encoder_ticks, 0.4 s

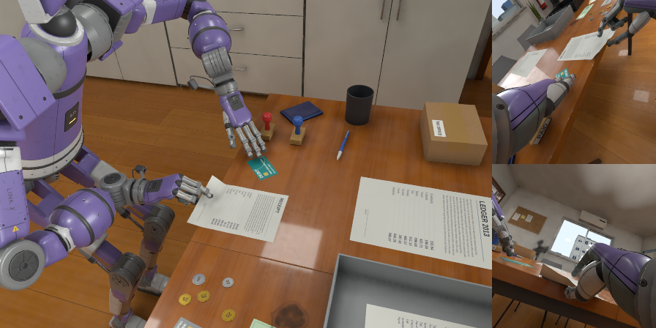R joints 43 38 -84 119 -80 -77 110, 387 -33 767, 80 22 -55, 58 -10 81, 14, tips 15 26 125, 16 68 125, 6 43 74, -10 40 66. L joints 83 77 -79 133 51 -50 27, 380 210 764, -11 9 -99, -78 61 14, 29, tips 56 -104 74, 26 -143 97, 4 -153 102, -18 -145 97. Torso joints 347. Camera 751 -635 1465, -29 70 -65, 95 32 -7
2537,2477,1087,3406,1138,1170,3300,14,15,26,125,16,68,125,6,43,74,-10,40,66,2992,2923,1148,3561,2633,1482,2351,29,56,-104,74,26,-143,97,4,-153,102,-18,-145,97,347

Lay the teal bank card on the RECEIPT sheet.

2537,2477,1088,3406,1139,1170,3300,15,15,26,125,15,68,125,6,43,74,-10,40,66,2970,2907,1141,3553,2597,1489,2370,29,56,-104,74,26,-143,97,4,-153,102,-18,-145,97,347
